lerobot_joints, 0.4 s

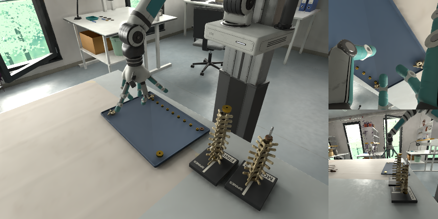R joints -6 46 87 0 46 94, 662 62 165, 0 0 -100, 3 -100 0, 51, tips 0 -34 146, 110 -36 132, 19 27 146, -19 27 146, -110 -36 132. Torso joints 887. Base. Camera 974 721 626, -45 -68 -59, -83 56 -2
{"j1.pos": -5.6, "j2.pos": 46.3, "j3.pos": 87.3, "j4.pos": 0.5, "j5.pos": 46.2, "j6.pos": 93.6, "grip.pos": 32, "thumb_x.pos": 0.0, "thumb_y.pos": -34.3, "thumb_z.pos": 145.9, "index_x.pos": 109.7, "index_y.pos": -35.7, "index_z.pos": 132.1, "middle_x.pos": 19.4, "middle_y.pos": 26.9, "middle_z.pos": 145.8, "ring_x.pos": -19.3, "ring_y.pos": 26.8, "ring_z.pos": 145.6, "little_x.pos": -110.2, "little_y.pos": -35.9, "little_z.pos": 131.7, "t1.pos": 886.7, "forward.pos": 0.0, "left.pos": 0.0, "turn_left.pos": 0.0}

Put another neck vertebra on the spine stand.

{"j1.pos": 2.4, "j2.pos": 55.2, "j3.pos": 78.3, "j4.pos": -0.3, "j5.pos": 46.2, "j6.pos": 86.6, "grip.pos": 34, "thumb_x.pos": 0.0, "thumb_y.pos": -35.2, "thumb_z.pos": 146.4, "index_x.pos": 113.7, "index_y.pos": -36.7, "index_z.pos": 128.1, "middle_x.pos": 20.7, "middle_y.pos": 29.0, "middle_z.pos": 146.2, "ring_x.pos": -20.6, "ring_y.pos": 28.5, "ring_z.pos": 146.1, "little_x.pos": -113.5, "little_y.pos": -36.5, "little_z.pos": 128.4, "t1.pos": 886.7, "forward.pos": 0.0, "left.pos": 0.0, "turn_left.pos": 0.0}
